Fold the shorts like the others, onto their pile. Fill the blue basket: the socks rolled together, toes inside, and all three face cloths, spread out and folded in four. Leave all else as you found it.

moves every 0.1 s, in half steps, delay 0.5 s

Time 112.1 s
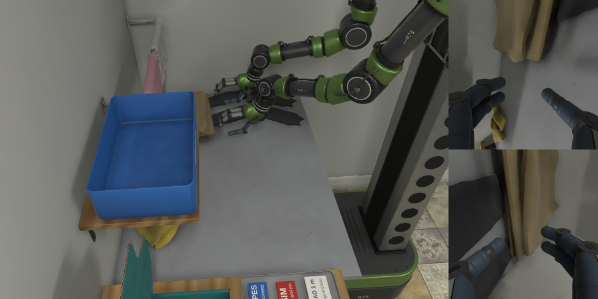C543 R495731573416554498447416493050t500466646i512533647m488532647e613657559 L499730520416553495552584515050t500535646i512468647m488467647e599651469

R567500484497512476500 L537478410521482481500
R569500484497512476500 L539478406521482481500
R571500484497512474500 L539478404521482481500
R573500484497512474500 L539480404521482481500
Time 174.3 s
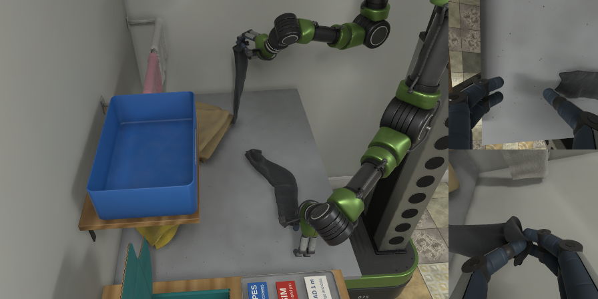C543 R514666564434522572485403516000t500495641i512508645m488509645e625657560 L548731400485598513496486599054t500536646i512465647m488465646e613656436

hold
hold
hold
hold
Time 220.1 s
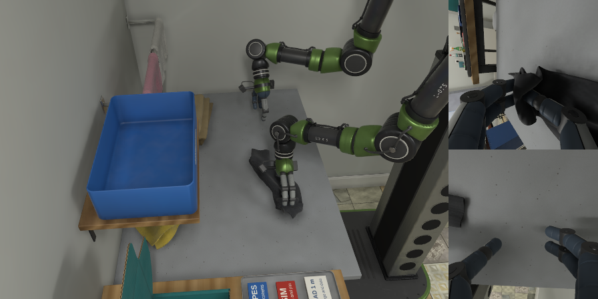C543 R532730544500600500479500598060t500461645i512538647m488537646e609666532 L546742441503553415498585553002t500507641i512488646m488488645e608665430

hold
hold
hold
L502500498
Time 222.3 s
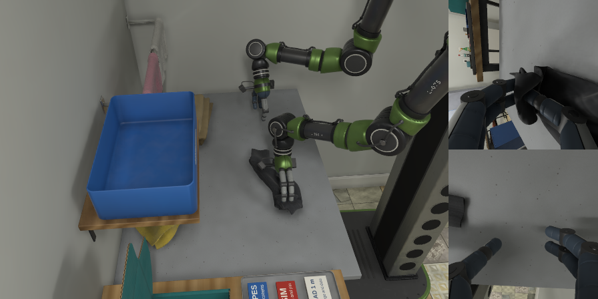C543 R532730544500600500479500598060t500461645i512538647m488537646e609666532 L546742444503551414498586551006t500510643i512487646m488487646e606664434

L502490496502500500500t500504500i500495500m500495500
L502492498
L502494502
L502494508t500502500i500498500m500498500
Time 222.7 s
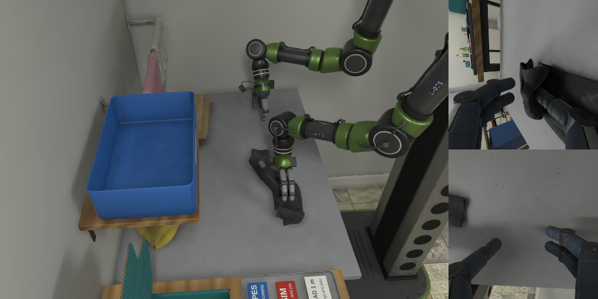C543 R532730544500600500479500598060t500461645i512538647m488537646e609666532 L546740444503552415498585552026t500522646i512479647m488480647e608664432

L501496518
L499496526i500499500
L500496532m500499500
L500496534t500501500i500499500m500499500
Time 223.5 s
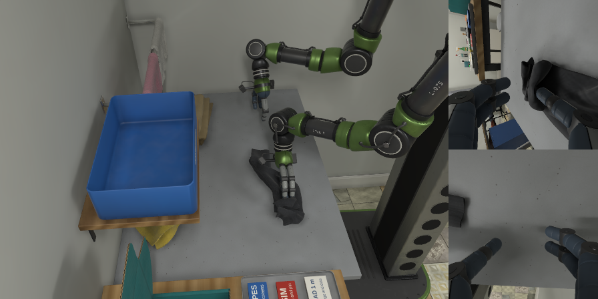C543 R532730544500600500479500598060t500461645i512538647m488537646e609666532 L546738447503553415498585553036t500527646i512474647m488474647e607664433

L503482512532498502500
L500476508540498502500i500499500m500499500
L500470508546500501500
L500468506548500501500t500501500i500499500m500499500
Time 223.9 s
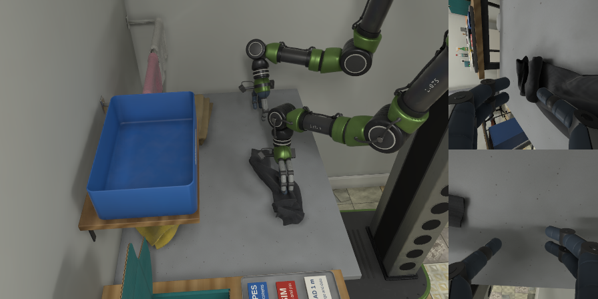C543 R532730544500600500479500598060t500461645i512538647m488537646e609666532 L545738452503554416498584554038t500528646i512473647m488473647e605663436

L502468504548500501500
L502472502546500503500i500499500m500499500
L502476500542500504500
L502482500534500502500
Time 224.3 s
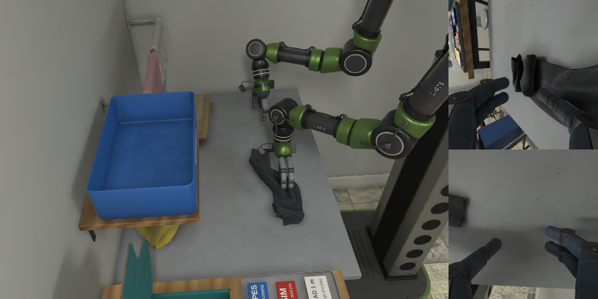C543 R532730544500600500479500598060t500461645i512538647m488537646e609666532 L545735455503569428497572569039t500529646i512472647m488472647e610665430

L502488500522500501500
hold
hold
L502500500502500500500
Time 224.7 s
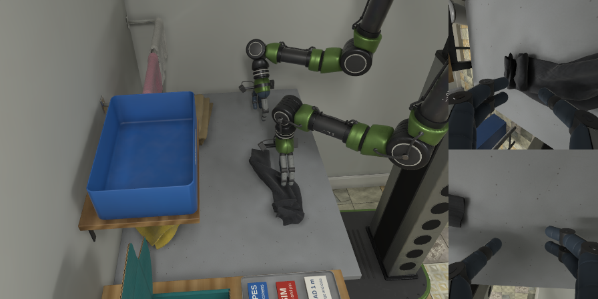C543 R532730544500600500479500598060t500461645i512538647m488537646e609666532 L545731456502586449496551586041t500530646i512472647m488471647e617667423

hold
hold
hold
L502500494506500502500t500502500i500498500m500499500
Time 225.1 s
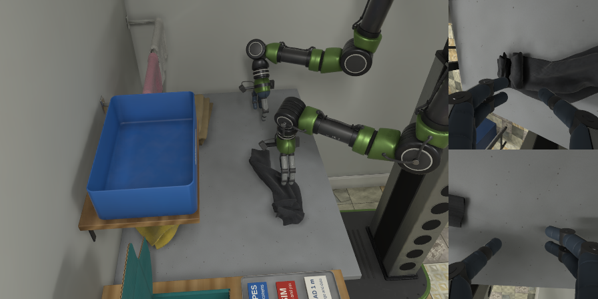C543 R532730544500600500479500598060t500461645i512538647m488537646e609666532 L545729456502590457496543590041t500530646i512471647m488471647e620667421

L501500490512500501500t500503500i500497500m500497500
L503502482518500501500
L503502474522500501500t500503500i500497500m500497500
L504504466524500501500
L504506460526500503500t500502500i500498500m500497500
L503506454530500502500t500502500m500498500
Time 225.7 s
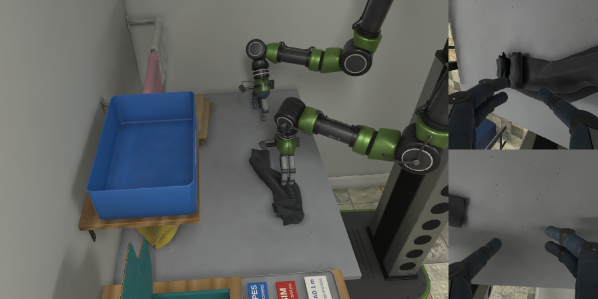C543 R532730544500600500479500598060t500461645i512538647m488537646e609666532 L545730456502591459496541591043t500530646i512471647m488471647e621667420

L503508450532500502500t500502500i500498500m500497500
L503510444532500502500t500502500i500498500m500498500
L503512442532500502500t500503500i500497500m500497500
L505512440534500502500m500498500
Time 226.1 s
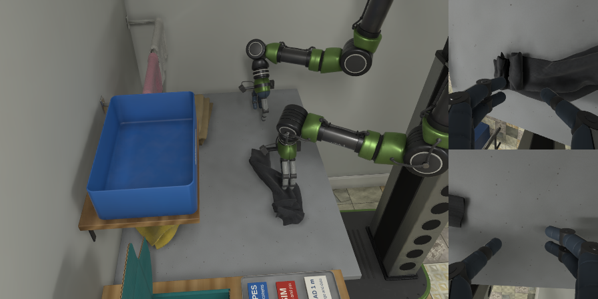C543 R532730544500600500479500598060t500461645i512538647m488537646e609666532 L546730452501596470496530595049t500533646i512468647m488468647e626667418

L505510442534500502500t500503500i500497500m500497500
L505510444534500502500m500498500
L503508446532500502500t500502500i500497500m500498500
L503510448532500502500
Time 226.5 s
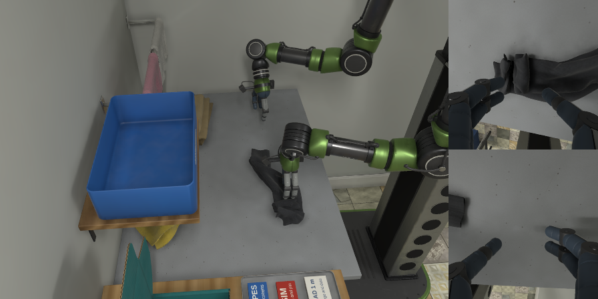C543 R532730544500600500479500598060t500461645i512538647m488537646e609666532 L546732445500599488496512599053t500535646i512466647m488465647e631667417

L503508452530500502500t500502500i500497500m500497500
L504508458528500500500i500498500m500498500
L504506464524500501500t500503500i500497500m500497500
L502504472522500501500i500498500
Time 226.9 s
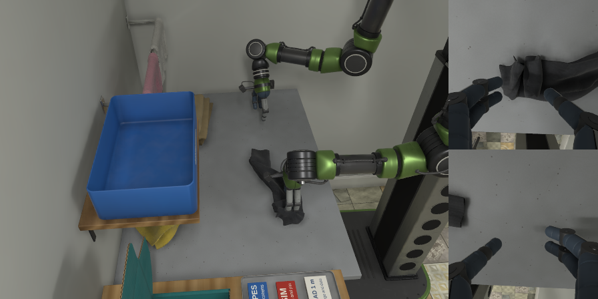C543 R532730544500600500479500598060t500461645i512538647m488537646e609666532 L546734436500600507496493600058t500538646i512463647m488463647e632667418

L503502480518500501500
L501500488512500501500
hold
hold
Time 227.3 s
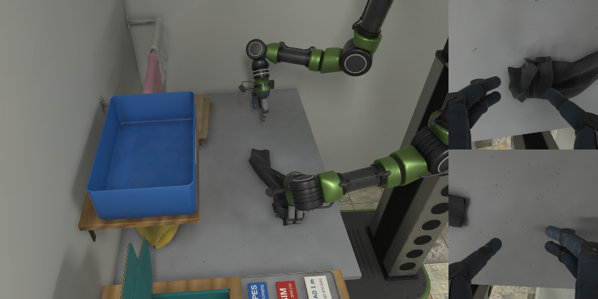C543 R532730544500600500479500598060t500461645i512538647m488537646e609666532 L546735429499597524496476597062t500540646i512461647m488461647e629667419

L502500500
hold
hold
hold
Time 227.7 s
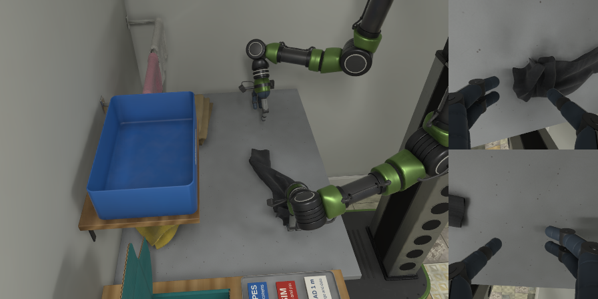C543 R532730544500600500479500598060t500461645i512538647m488537646e609666532 L547736426498594534496466594066t500542646i512459647m488459647e627667418

hold
L502500502
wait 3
L502500502498500500500t500499500i500501500m500501500
L502502506494500498500t500496500i500503500m500503500
L503504514490500499500t500497500
L501506520486500499500t500495500i500504500m500504500
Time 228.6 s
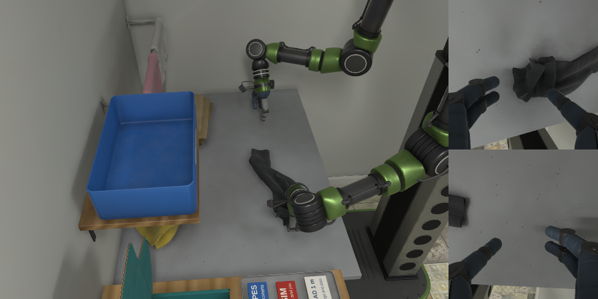C543 R532730544500600500479500598060t500461645i512538647m488537646e609666532 L547736426498594534496466594066t500542646i512459647m488459647e627667418

L499508524484500501500t500498500i500502500m500502500
L499512526484500501500t500495499i500504499m500504499
L499512526484500501500t500499500i500502500m500502500
L501514524484500501500t500496500i500503500m500503500
L501514520486500501500t500499500
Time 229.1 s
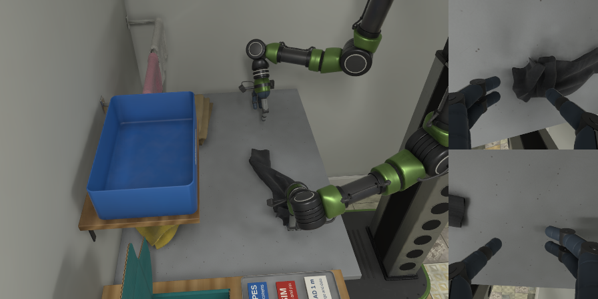C543 R532730544500600500479500598060t500461645i512538647m488537646e609666532 L547736427499595530496469595061t500539646i512461647m488462647e628667418

L503516514488500499500t500496499i500503500m500503500
L502518508t500501500i500501500m500501500
L502520504
L500522502m500499500
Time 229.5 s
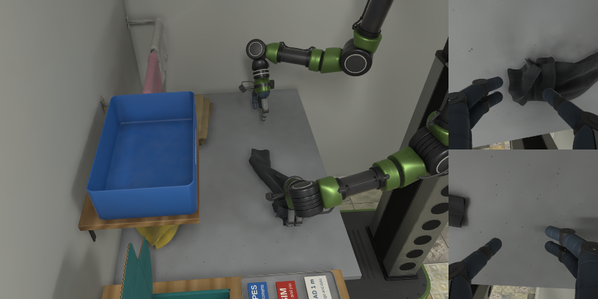C543 R532730544500600500479500598060t500461645i512538647m488537646e609666532 L546738431499598522496478598054t500536645i512465646m488465646e630667419

L500522500
L502522500
L502522500
L502518500
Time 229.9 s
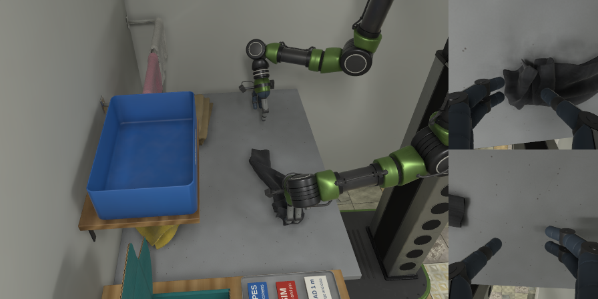C543 R532730544500600500479500598060t500461645i512538647m488537646e609666532 L547741433500599515496485599050t500534645i512467646m488467647e630667418

L500514500
hold
hold
Li500499500
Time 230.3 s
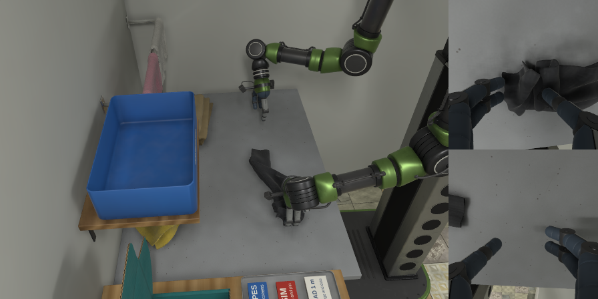C543 R532730544500600500479500598060t500461645i512538647m488537646e609666532 L546745433500599515496485599052t500535645i512467646m488466646e629667418

hold
hold
hold
L502500502502500500500t500495499i500503500m500503500
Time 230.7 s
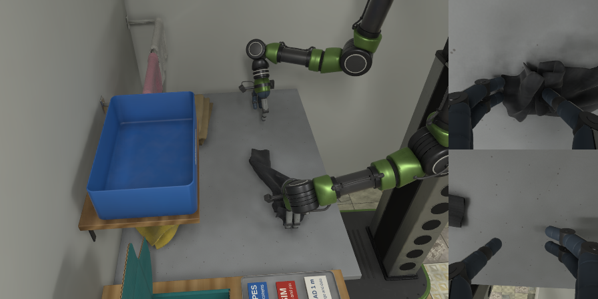C543 R532730544500600500479500598060t500461645i512538647m488537646e609666532 L546747433499599515496485599052t500535645i512467646m488466646e629667418

L502500504t500497500
L502500506504500500500t500495499m500504499
Lt500488497i500509498m500510498
L500500504504500502500t500496500i500504500m500505500
L500500504504500502500t500500501i500500501m500500501
L500500504t500497500i500503500m500502500
L502500506504500500500t500499501i500502501m500502501
L502500506504500500500t500497500i500503500m500503500
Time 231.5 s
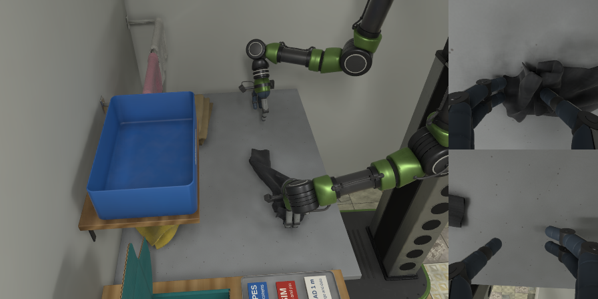C543 R532730544500600500479500598060t500461645i512538647m488537646e609666532 L546747434500599516496484599044t500531645i512469646m488469646e628667418

L502500506506500500500t500490497i500508498m500509498
Lt500497500i500504500m500504500
L500500504506500500500t500501501i500500501m500500501
L500500504506500502500t500497500i500503500m500503500
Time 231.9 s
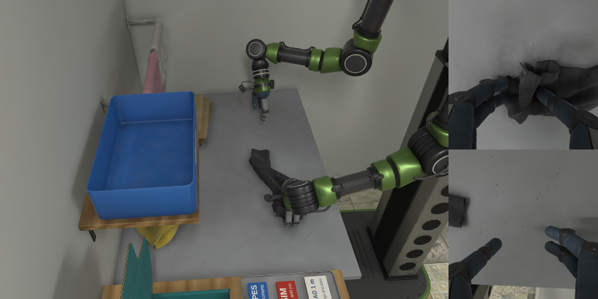C543 R532730544500600500479500598060t500461645i512538647m488537646e609666532 L546747435499598518496482598035t500526644i512474646m488474646e628667418

L500500504506500502500t500501501i500499501m500500501
L502500504508500502500t500494498i500505499m500506498
L502500504508500500500t500500501i500501501m500502500
L502500504508500500500t500498500i500502500m500503500
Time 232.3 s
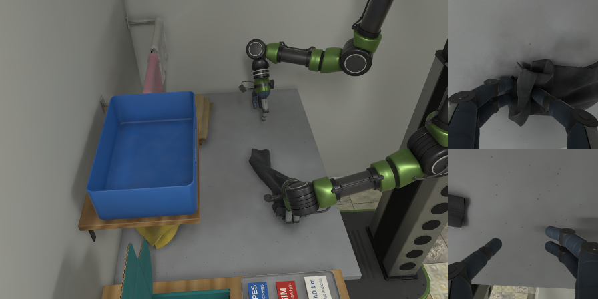C543 R532730544500600500479500598060t500461645i512538647m488537646e609666532 L546747435499598521496479598024t500520644i512479645m488479646e628667418

L500500504510500499500t500492497i500507498m500507498
L502500504510500501500t500497501i500504501m500503501
L500500504512500501500m500503501
L500498504512500501500t500502502i500499501m500498501
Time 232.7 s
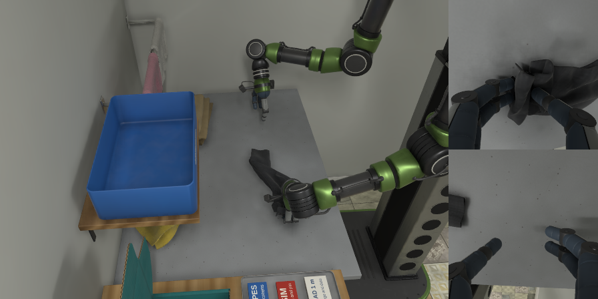C543 R532730544500600500479500598060t500461645i512538647m488537646e609666532 L546747436499597525496475597020t500518644i512481646m488482646e627667418

Lt500492498i500507498m500507498
L502500500t500484493i500513495m500513495
L502500500
Lm500509497
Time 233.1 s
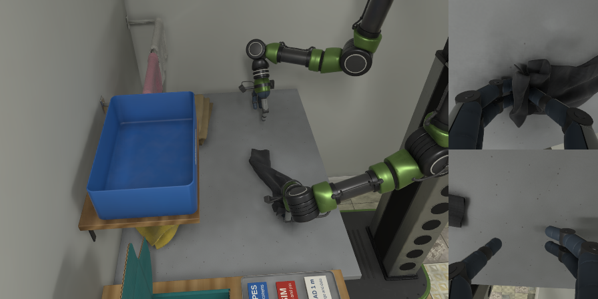C543 R532730544500600500479500598060t500461645i512538647m488537646e609666532 L546747437499595530496470595012t500514644i512485646m488486646e626667418

Li500508497
Lt500488494i500510496m500510496
Lt500483491i500514494m500514494
hold
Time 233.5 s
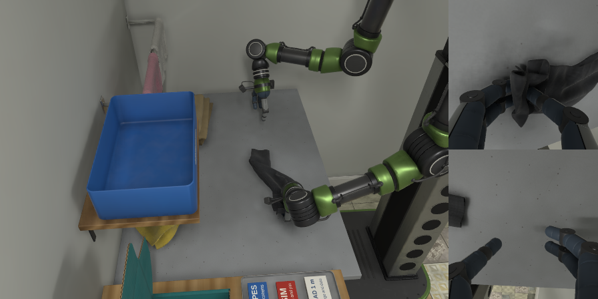C543 R532730544500600500479500598060t500461645i512538647m488537646e609666532 L546747438498594534496466594001t500509643i512490645m488491645e626667418

Lt500482491i500514494
Lm500514494
hold
hold
Lt500482490m500515493
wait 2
L502498500494500500500
L502494502486500499500
L502488504478500499500
L500484506474500499500
L500480508470500500500
L500480508466500500500
L500480508466500500500
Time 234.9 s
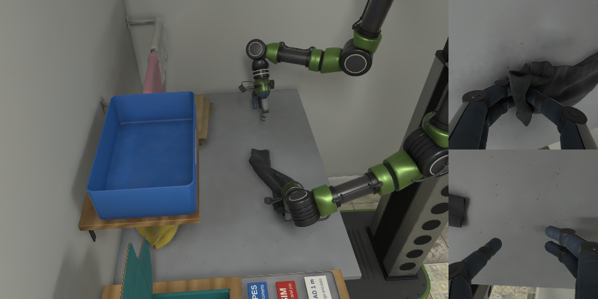C543 R532730544500600500479500598060t500461645i512538647m488537646e609666532 L546747438499595531496469595000t500509643i512491645m488492645e626667418

L500482508464500498500
L503484510464500498500
L501484512462500498500
L501486514460500498500
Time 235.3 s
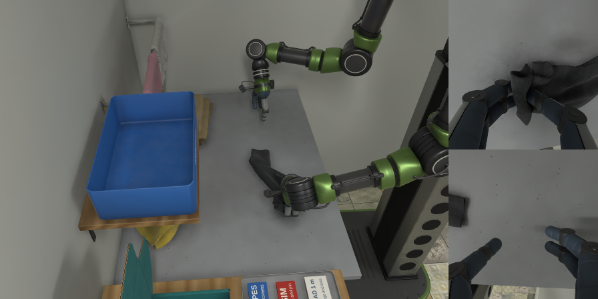C543 R532730544500600500479500598060t500461645i512538647m488537646e609666532 L546745438499599516496484599000t500509643i512491645m488491645e630667418

L501486514460500498500
L501488516458500498500
L501490518458500498500
L499490520458500500500
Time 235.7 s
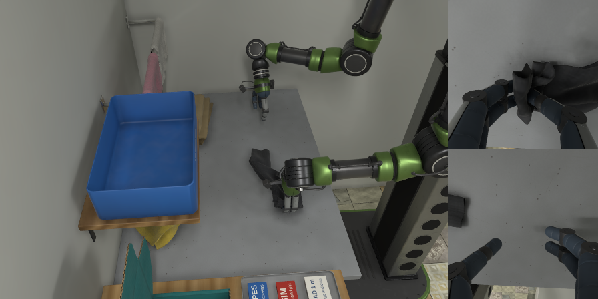C543 R532730544500600500479500598060t500461645i512538647m488537646e609666532 L546742439500600495496505600000t500509643i512491645m488491645e631667417

L501492520458500498500
L501494518458500498500
L501496518458500498500i500515493
L501500520460500498500
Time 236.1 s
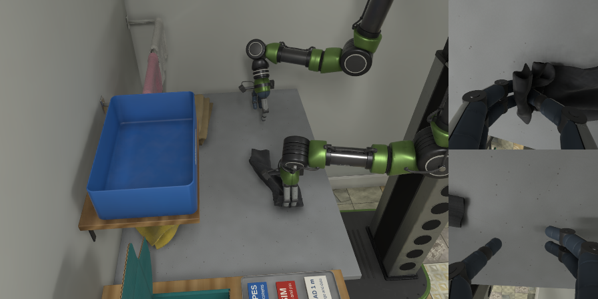C543 R532730544500600500479500598060t500461645i512538647m488537646e609666532 L546740441502596472496528596000t500508643i512491645m488491645e628667417

L501502520460500498500
L499504522460500498500t500483491
L499508522460500500500
L501510524462500500500
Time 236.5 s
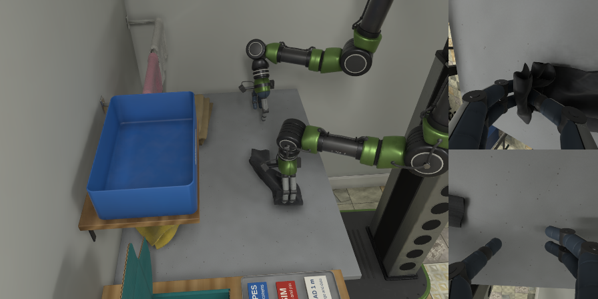C543 R532730544500600500479500598060t500461645i512538647m488537646e609666532 L546739444502587450497550587000t500508643i512491645m488491645e622667419

L501510524462500500500
L501510522464500498500
L501510518466500498500
L501508514470500498500
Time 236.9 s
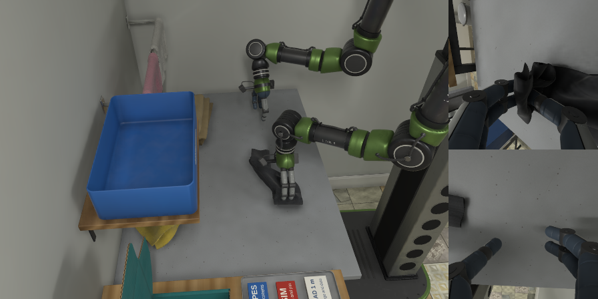C543 R532730544500600500479500598060t500461645i512538647m488537646e609666532 L546740447503573432497568573000t500508642i512491645m488491645e614666425

L501506510474500499500
hold
L502502502492500500500
hold
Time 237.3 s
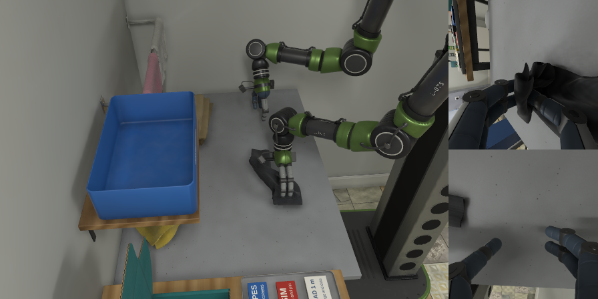C543 R532730544500600500479500598060t500461645i512538647m488537646e609666532 L546741450503557418498582557000t500508642i512491645m488491645e606663434

hold
hold
hold
hold
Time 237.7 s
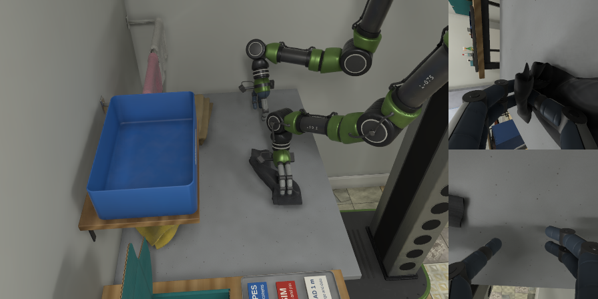C543 R532730544500600500479500598060t500461645i512538647m488537646e609666532 L546742451504547412498588547000t500508642i512491645m488491645e601661440

hold
L502496498t500485493i500513494m500514494
Lt500487494i500512495m500513495
L502494498t500491497i500508497m500509497
L502492498t500502501i500499500m500499499
L502488498t500509503i500493502m500493501
L502488498t500510503m500493501
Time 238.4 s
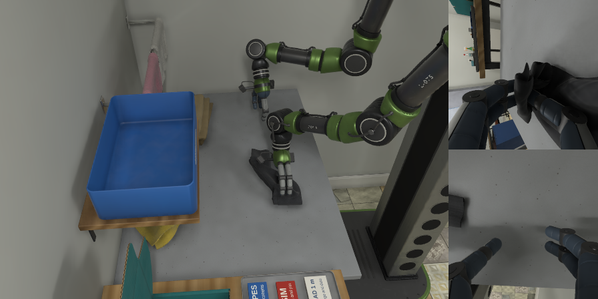C543 R532730544500600500479500598060t500461645i512538647m488537646e609666532 L546742451504547412498588547000t500508642i512491645m488491645e601661440

L502488498t500513502i500490501m500490501
L502488498t500505500i500495500m500495500
L502488498t500506500i500493500m500493500
L502488498t500503500i500496500m500496500
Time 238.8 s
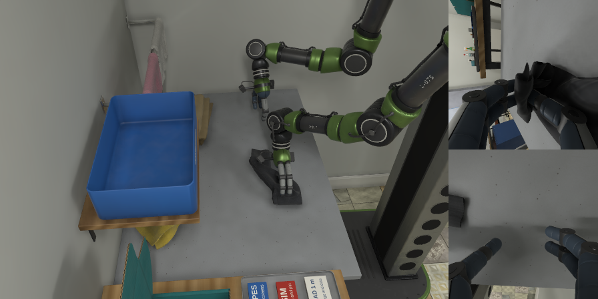C543 R532730544500600500479500598060t500461645i512538647m488537646e609666532 L546741451504547412498588547004t500510644i512489646m488489646e601661440

L502490498t500506500i500493500m500493500
L502492500t500504500i500496500m500496500
L502496502502500500500t500505500i500495500m500495500
L500496508504500500500
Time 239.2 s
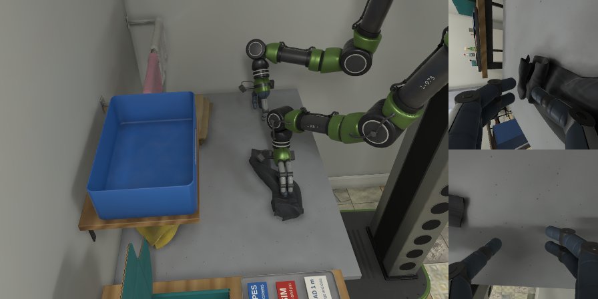C543 R532730544500600500479500598060t500461645i512538647m488537646e609666532 L546739451504547412498588547023t500521645i512481647m488481646e602662439

L501498516508500500500t500503500i500497500m500497500
L499498524510500501500t500503500i500497500m500497500
L500498528510500501500
L500498528512500501500t500503500i500497500m500497500
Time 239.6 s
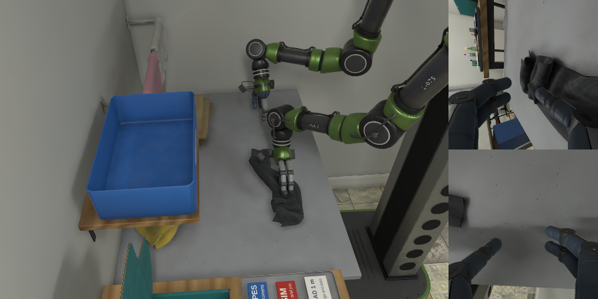C543 R532730544500600500479500598060t500461645i512538647m488537646e609666532 L546738451504547412498588547035t500527646i512475647m488475647e603662439

L501498524512500501500
L501498518514500501500t500503500i500497500m500497500
L502496508520500501500
L502494500528500500500t500503500i500497500m500497500
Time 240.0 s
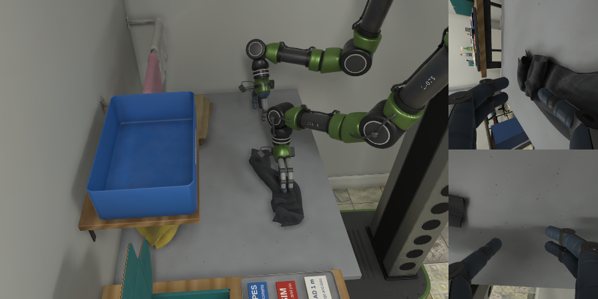C543 R532730544500600500479500598060t500461645i512538647m488537646e609666532 L545738455504551414498586551042t500530646i512471647m488471647e603662439

L504494494534500500500
L502492492540500502500t500503500i500497500m500497500
L501490490544500501500
L501488488546500503500t500503500i500497500m500497500
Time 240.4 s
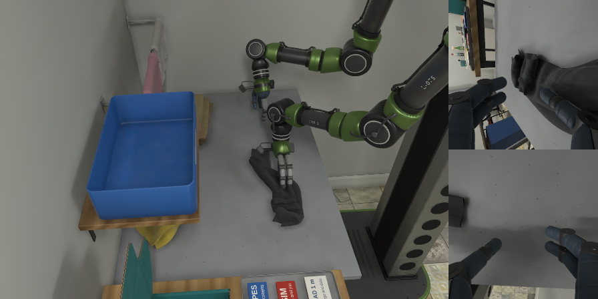C543 R532730544500600500479500598060t500461645i512538647m488537646e609666532 L545738458503558418497582558048t500533646i512468647m488468647e603662438

L503486486548500503500
L503486486550500503500t500503500i500496500m500496500
L503486486550500503500i500497500m500497500
L501486486550500503500t500503500i500496500m500496500
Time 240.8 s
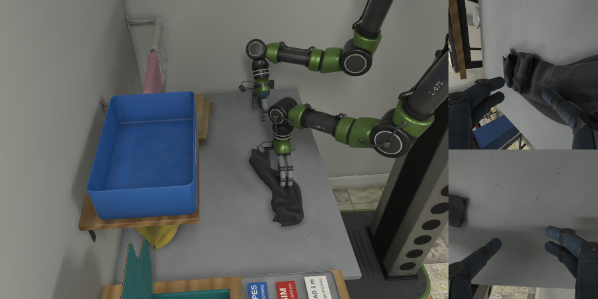C543 R532730544500600500479500598060t500461645i512538647m488537646e609666532 L545737458503573432497568573053t500536646i512466647m488466647e610665430

L501488484548500501500
L501490486546500501500t500503500i500497500m500497500
L503490486544500501500
L501490490542500504500t500503500i500497500m500497500
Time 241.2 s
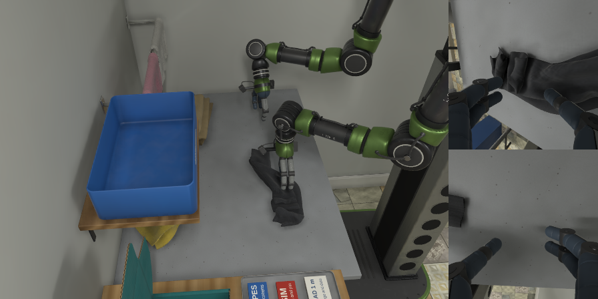C543 R532730544500600500479500598060t500461645i512538647m488537646e609666532 L545736457502589455496545589059t500539646i512462647m488462647e619667422

L502492492536500504500
L502496494530500502500t500502500
L502498496520500501500
L502498496
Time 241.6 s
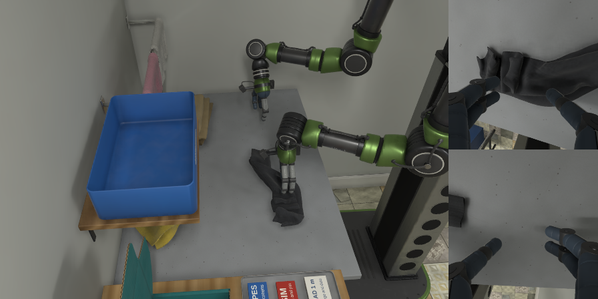C543 R532730544500600500479500598060t500461645i512538647m488537646e609666532 L545734455501598480496520598065t500542646i512459647m488459647e626667418

hold
hold
hold
L502500494502500500500t500497500i500502500m500502500
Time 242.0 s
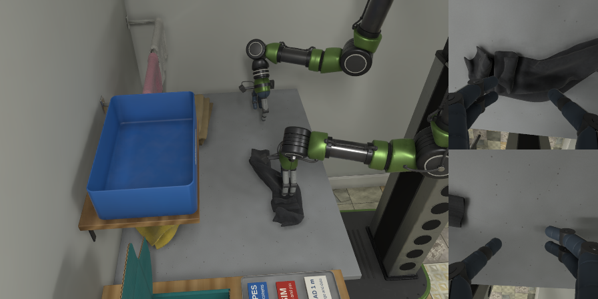C543 R532730544500600500479500598060t500461645i512538647m488537646e609666532 L545733454500600498496502600069t500544646i512457647m488457647e629667417

L503502488t500494500i500505500m500505500
L503506478506500500500t500497500i500502500m500502500
L504508468506500500500t500492499i500507499m500507499
L504510458508500502500t500498500i500502500m500502500
L503512450508500502500t500494500i500505500m500505500
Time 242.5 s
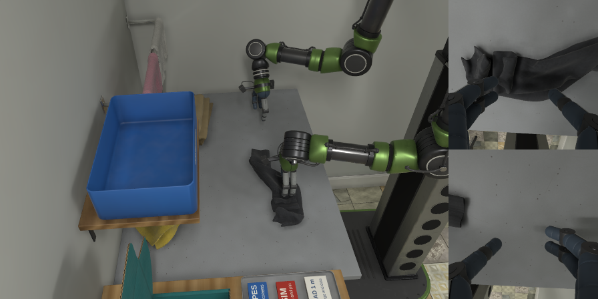C543 R532730544500600500479500598060t500461645i512538647m488537646e609666532 L545733454500600500496500600069t500544646i512458647m488457647e630667417

L505512444508500502500t500501500i500501500m500501500
L505514442508500500500t500499500i500502500m500502500
L505514442508500500500
L503514444508500500500t500498500i500503500m500503500
